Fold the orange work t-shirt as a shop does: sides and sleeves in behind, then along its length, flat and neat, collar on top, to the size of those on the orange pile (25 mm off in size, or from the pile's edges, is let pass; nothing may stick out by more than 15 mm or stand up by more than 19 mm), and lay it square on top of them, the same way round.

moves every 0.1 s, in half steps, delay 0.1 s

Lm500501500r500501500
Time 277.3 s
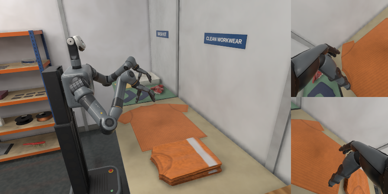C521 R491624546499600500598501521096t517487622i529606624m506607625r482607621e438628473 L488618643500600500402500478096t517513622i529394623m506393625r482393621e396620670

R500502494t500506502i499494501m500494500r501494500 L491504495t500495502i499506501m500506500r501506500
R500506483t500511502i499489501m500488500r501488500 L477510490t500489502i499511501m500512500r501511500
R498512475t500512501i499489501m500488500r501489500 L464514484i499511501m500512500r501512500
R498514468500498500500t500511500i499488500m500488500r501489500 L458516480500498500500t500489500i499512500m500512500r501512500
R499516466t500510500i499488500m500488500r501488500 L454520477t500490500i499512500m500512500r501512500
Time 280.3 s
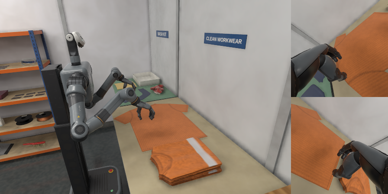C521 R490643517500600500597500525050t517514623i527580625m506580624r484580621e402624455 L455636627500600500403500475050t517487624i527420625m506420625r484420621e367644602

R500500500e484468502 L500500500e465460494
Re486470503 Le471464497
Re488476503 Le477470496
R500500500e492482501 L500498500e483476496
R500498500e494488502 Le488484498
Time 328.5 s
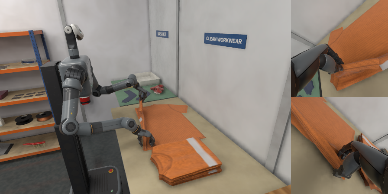C521 R488690508500600500596500526045t517516623i526578625m506577625r485578621e385623465 L482658629486599496405486473000t515461624i524448625m506448625r487452621e380632636

R503500501t500503500i499494500m500495500r500495500
Rt500504500i499494500m500495500r500495500
R503500501i499494500m500495500r500495500
Rt500504500i499494500m500495500r500495500
Rt500504500i499494500m500495500r500495500
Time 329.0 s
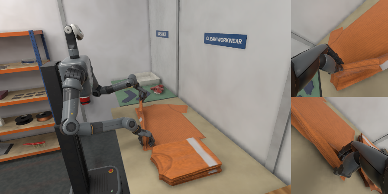C521 R488690508500600500596500526032t517521623i526569625m506569625r485570621e386623465 L482658629486599496405486473000t515461624i524448625m506448625r487452621e380632636

Rt500504500i499494500m500495500r500495500
Rt500504500i499494500m500495500r500495500
Rt500504500i499493500m500495500r500495500
Rt500504500i499493499m500495500r500495500
Rt500504500i499493499m500495500r500495500
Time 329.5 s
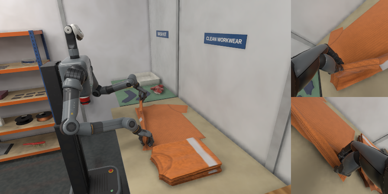C521 R488690508500600500596500526017t517526623i525560625m506561625r486562621e386623465 L482658629486599496405486473000t515461624i524448625m506448625r487452621e380632636

Rt500505500i499494500m500495500r500495500
Rt500505500i500495500m500494500r500495500
Rt500505500i499494499m500494500r500495500
Rt500505500m500494500r500495500
Rt500506500m500495500r500495500
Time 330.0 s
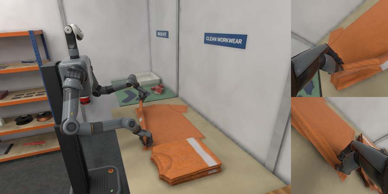C521 R488690508500600500596500526003t517532624i524551625m506553625r487554621e386623465 L482658629486599496405486473000t515461624i524448625m506448625r487452621e380632636

Rt500507499m500496499r500495500
Rt501511497i500494498m500496498
Rt503526490i499485494m500491495
Rt505538481i498477489m500487493
Rt506541478i498475487m500486492
Rt506541478
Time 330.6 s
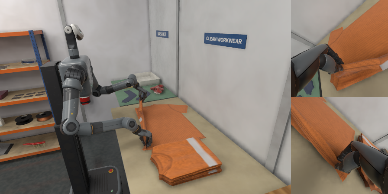C521 R488690508500600500596500526000t517534624i524550625m506550626r487548621e386623465 L482658629486599496405486473000t515461624i524448625m506448625r487452621e380632636

R500498500
R502494499t506541478
R502492499
R502490499
R501490497
R501490497
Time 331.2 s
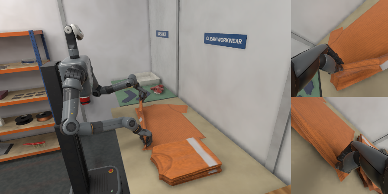C521 R489689508500600500596500526000t517535624i524550625m506550626r487548621e386623465 L482658629486599496405486473000t515461624i524448625m506448625r487452621e380632636

R502490499
R502490499
R502490499
R503490501
R503490501
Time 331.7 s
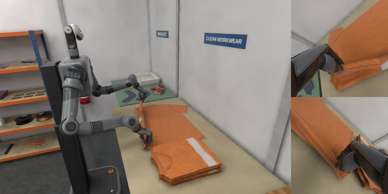C521 R489686507500600500596500526000t517535624i524550625m506550626r487548621e386622464 L482658629486599496405486473000t515461624i524448625m506448625r487452621e380632636

R503488501
R501486502
R501486502
R501502502
R499506503
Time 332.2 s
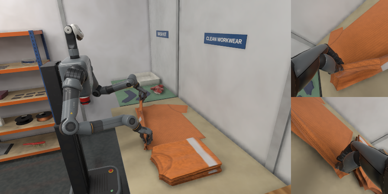C521 R489684507500600500596500526000t516535624i524550625m506550626r487548621e386621463 L482658629486599496405486473000t515461624i524448625m506448625r487452621e380632636

hold
hold
hold
hold
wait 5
R500504504
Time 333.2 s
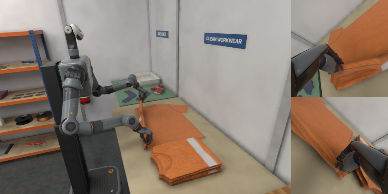C521 R489685507500600500596500526000t516535624i524550625m506550626r487548621e386622463 L482658629486599496405486473000t515461624i524448625m506448625r487452621e380632636

R497510510
R496512512
R494514513500498500500
R496514510
R497512508
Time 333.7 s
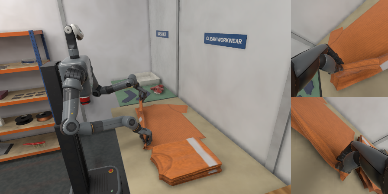C521 R488688510500600500596500527000t516536624i524550625m506550626r487548621e386623465 L482658629486599496405486473000t515461624i524448625m506448625r487452621e380632636

R498506505t507540479
hold
R499500503
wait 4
R500500504
R501500508
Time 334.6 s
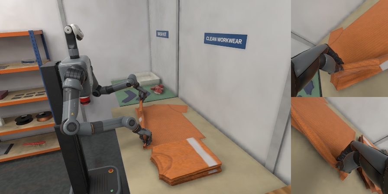C521 R488689510500600500596500527000t515537623i524549625m506550626r487548621e386624466 L482658629486599496405486473000t515461624i524448625m506448625r487452621e380632636

R500500506
hold
hold
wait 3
R500498506
R500498511
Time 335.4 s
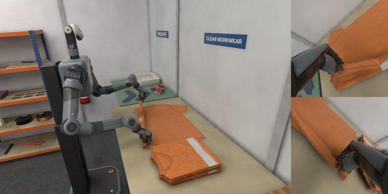C521 R488689511500600500596500527000t515537623i524549625m506550626r487548621e386624467 L482658629486599496405486473000t515461624i524448625m506448625r487452621e380632636

hold
hold
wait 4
R501498508
R501498513
hold
